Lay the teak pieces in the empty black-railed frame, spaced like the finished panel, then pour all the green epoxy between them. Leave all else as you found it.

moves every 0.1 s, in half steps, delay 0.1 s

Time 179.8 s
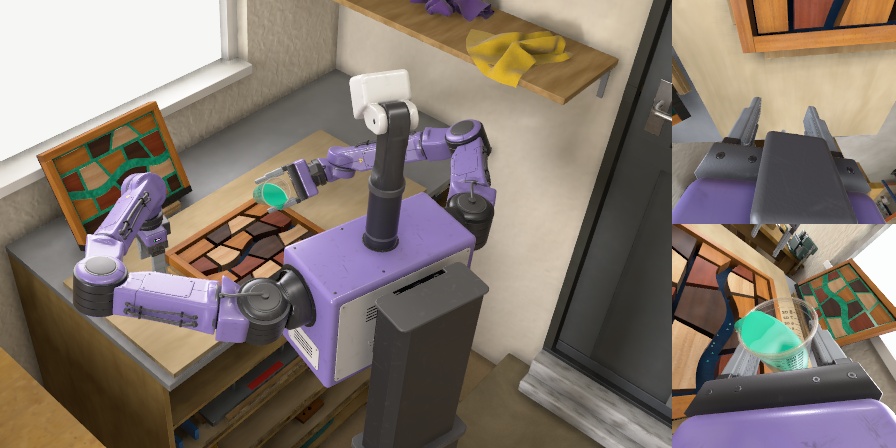C540 R471829663410527465458423548068e592778659 L413835604500600500556500417063e410767520

R490500494
R490498494505504504500
R488498493505504504500
R488496493507504505500
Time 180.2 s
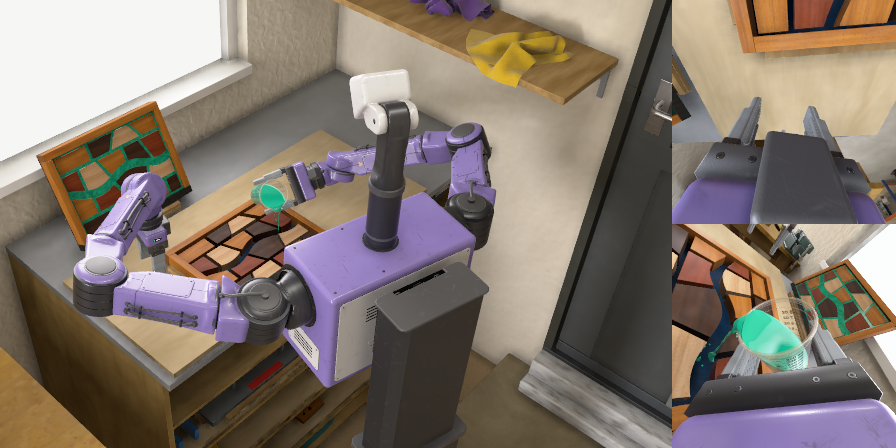C540 R469829662409525468461421547068e593780659 L413835604500600500556500417063e410767520

R487496490507504505500
R488496491507504505500
R487496490507504505500
R486496492507504505500
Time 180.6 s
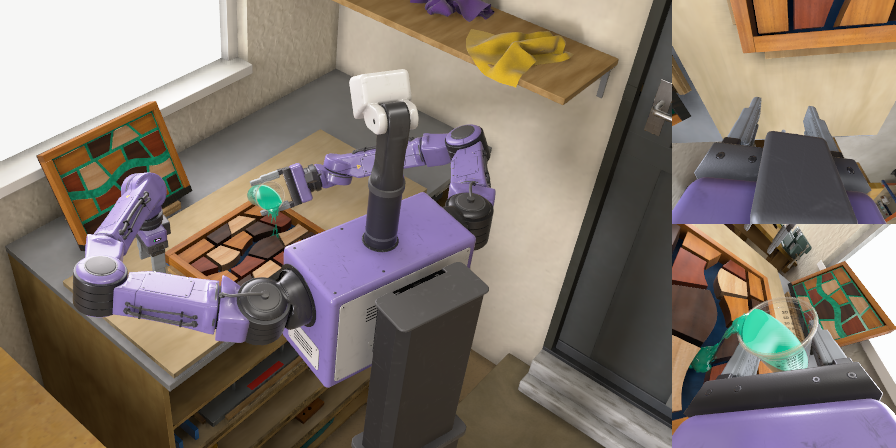C540 R467829661407524471464418545068e593782659 L413835604500600500556500417063e410767520

R484498491507504505500
R482498491507502505500
R482498491507500505500
R481496488506498507500
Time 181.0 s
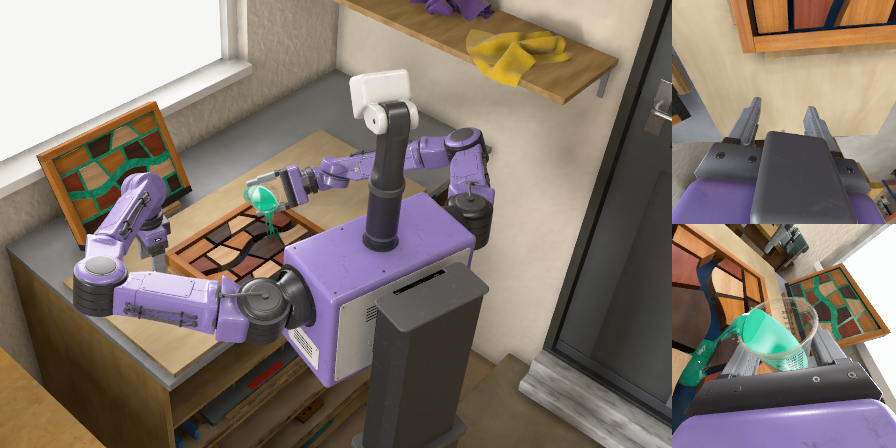C540 R464828659406523473467416542068e591784659 L413835604500600500556500417063e410767520

R481498488506496507500
R480500486504494506500
R479500483505492504500
R479500483505490504500
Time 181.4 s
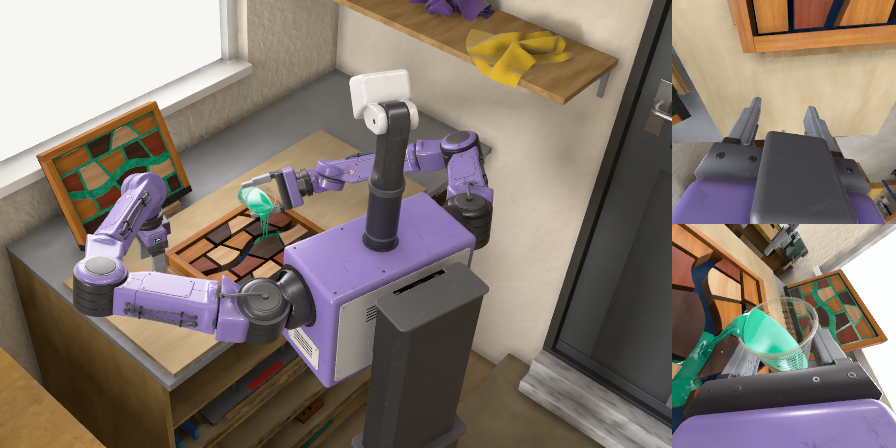C540 R461828657406521472469413539068e589785659 L413835604500600500556500417063e410767520

R478502480507488505500
R478504479507488505500
R478504479507488505500
R479502477505486504500
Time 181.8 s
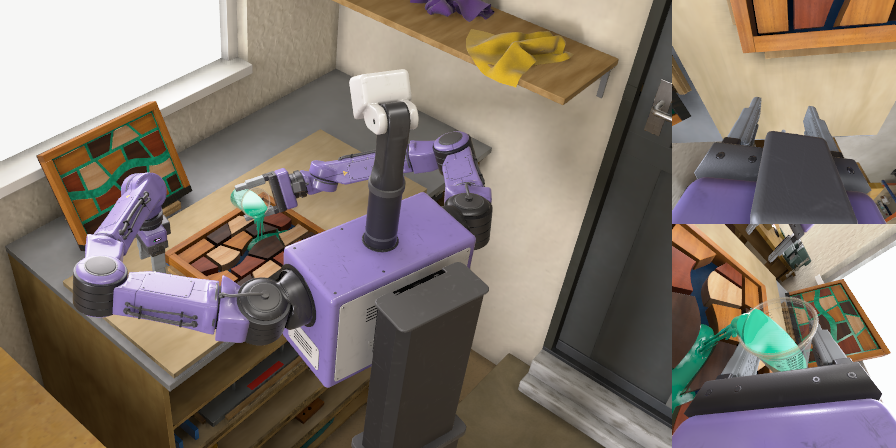C540 R457829654408519466469411534068e584787659 L413835604500600500556500417063e410767520

R481500477504486506500
R482498476506484507500
R482498474506484507500
hold
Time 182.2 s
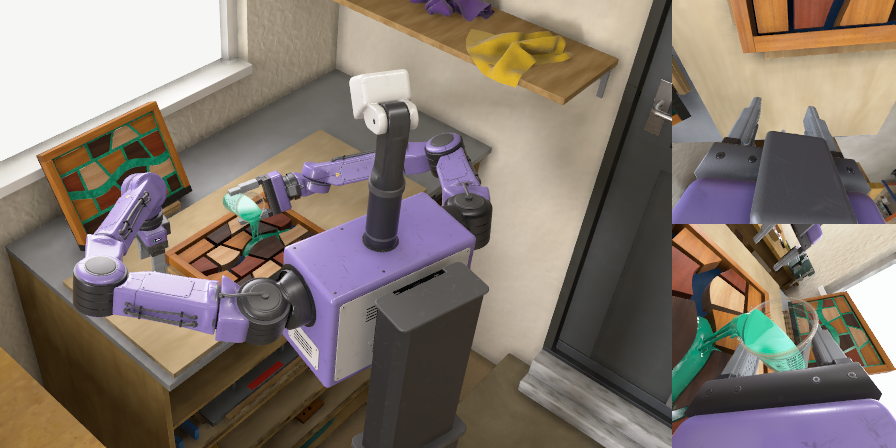C540 R454829651410518460469409529068e579788659 L413835604500600500556500417063e410767520

hold
hold
R501500498
hold
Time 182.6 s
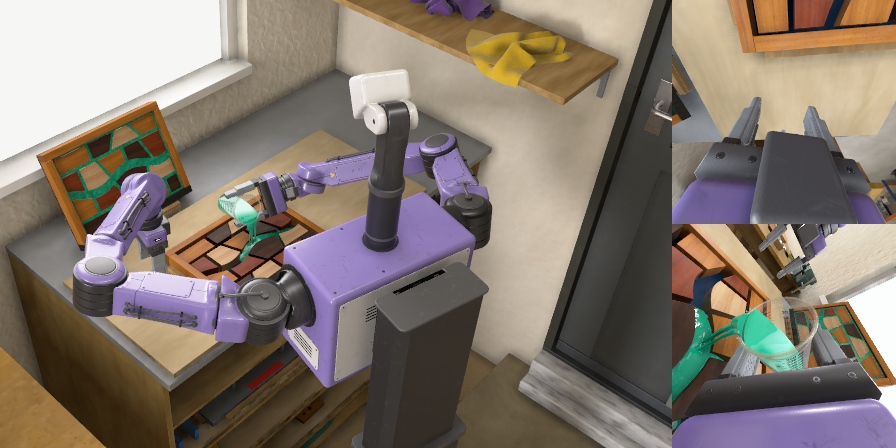C540 R453829649412517456469409526068e578788658 L413835604500600500556500417063e410767520

hold
hold
R495498491502494501500
R490498481503488503500
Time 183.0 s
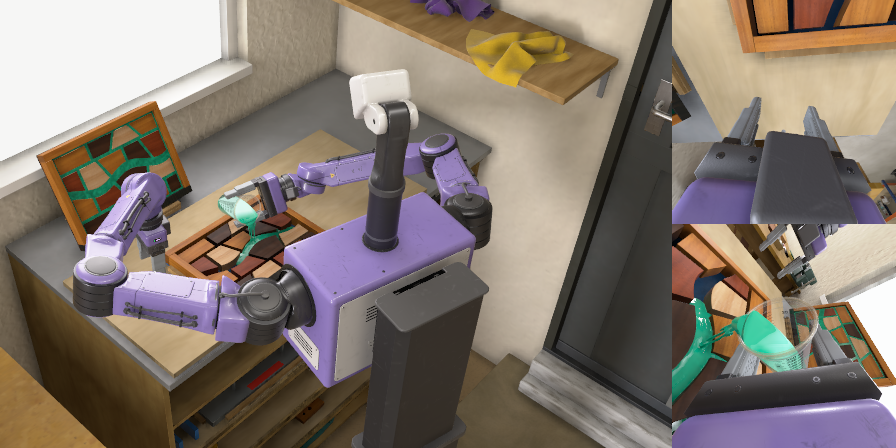C540 R453829649412517456469409527068e578788658 L413835604500600500556500417063e410767520

R485498473504484506500
R484498470504484506500
R486498471504486506500
R488498470504486506500
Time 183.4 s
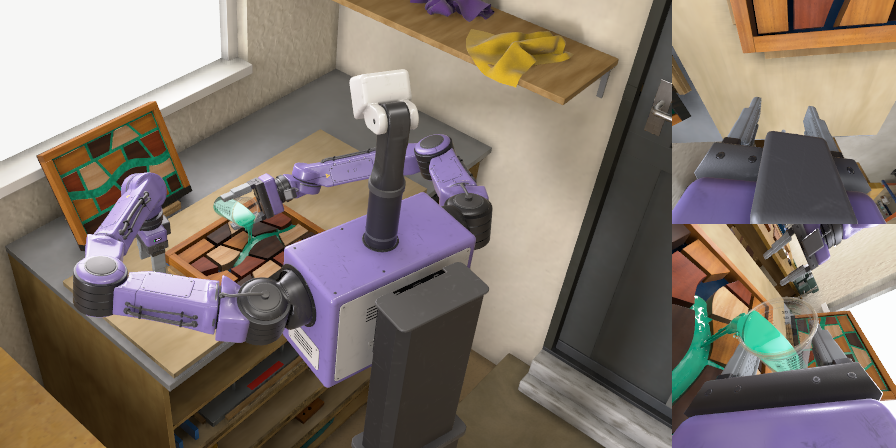C540 R450829645415516450470407522068e573789658 L413835604500600500556500417063e410767520

R491498468504488506500
R491498468504488506500
R490498470504490506500
R491498473503492508500
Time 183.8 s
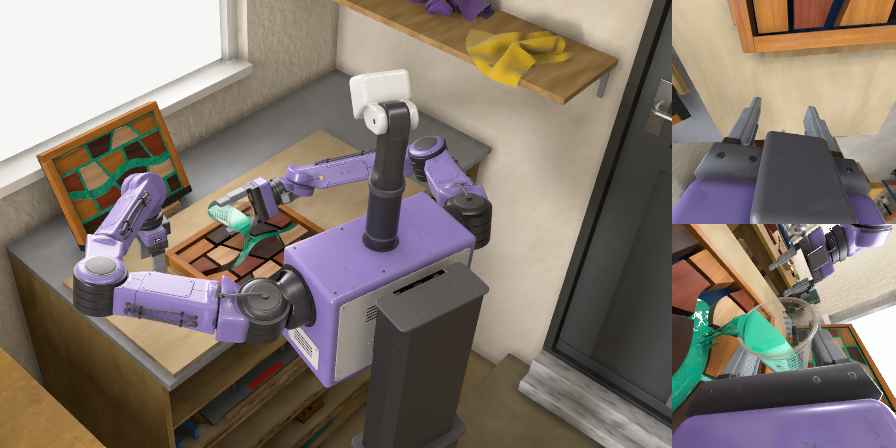C540 R449829640418514444471406518068e570790657 L413835604500600500556500417063e410767520

R493498474503496508500
R495498474503500508500
R495498474504502506500
R496498477504504506500
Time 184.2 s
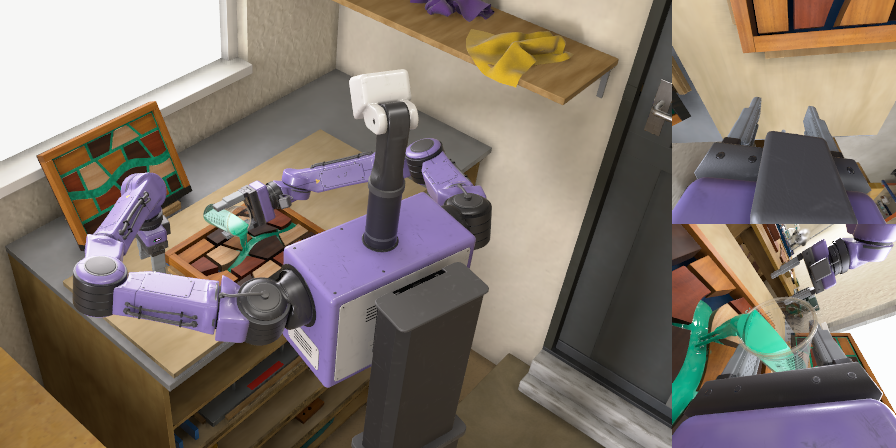C540 R448828636419512443475405516068e570791657 L413835604500600500556500417063e410767520

R495498479504504506500
R495498481504506506500
R493498480506506507500
R495500481506506507500
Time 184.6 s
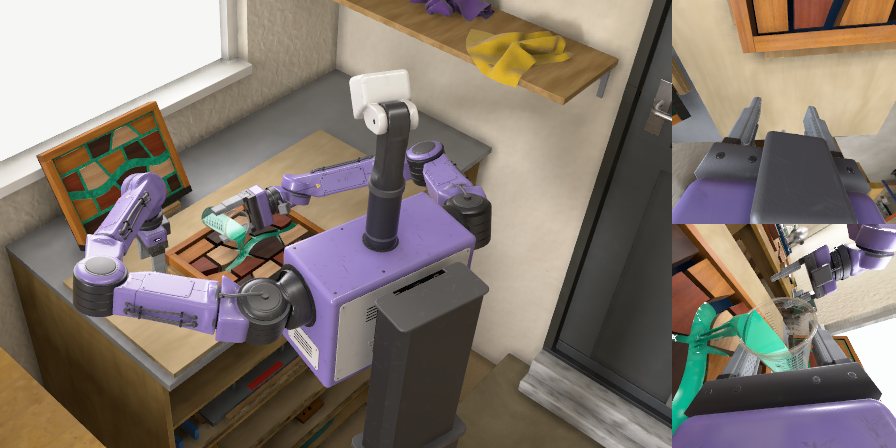C540 R447828632417511445478403514067e571793656 L413835604500600500556500417063e410767520

R495502481507506505500
R494502483507506503500
R493502484510508502500
R495502485510510502500
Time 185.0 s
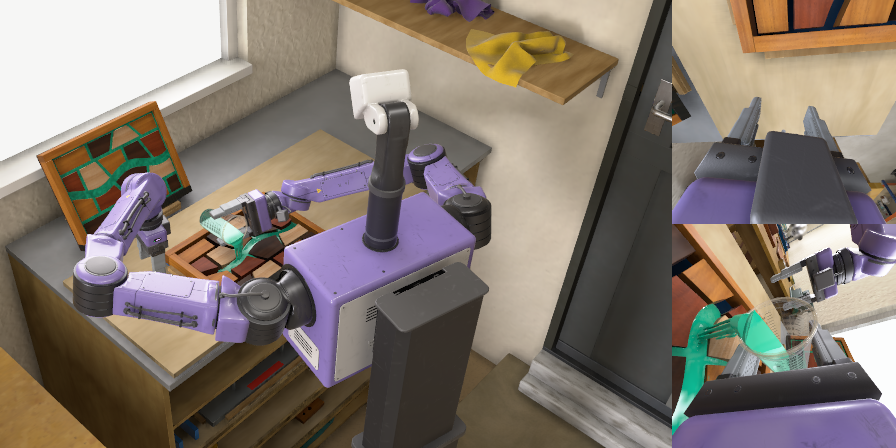C540 R446828629415511448481402511067e572794656 L413835604500600500556500417063e410767520

R496504488510510502500
R496504488509512504500
R496504490509512504500
R494504489510512502500
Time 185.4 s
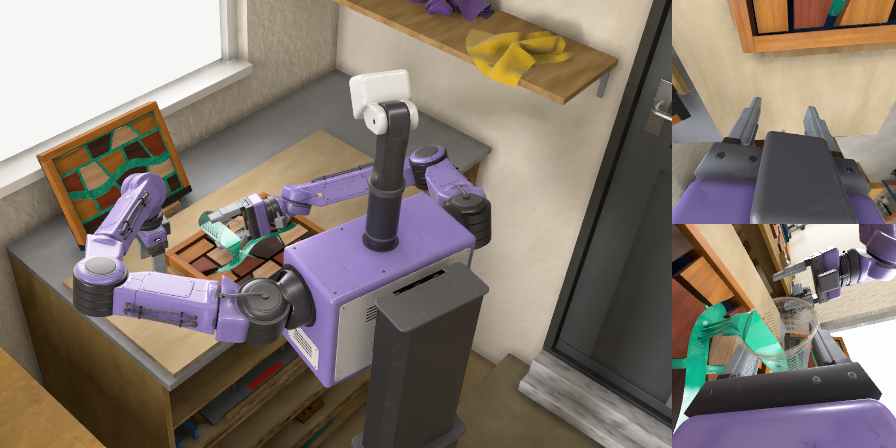C540 R445829627412512454483402506067e573796656 L413835604500600500556500417063e410767520

R494506489508512501500
R493504491510512502500
R495506491510514502500
R494506493510514502500
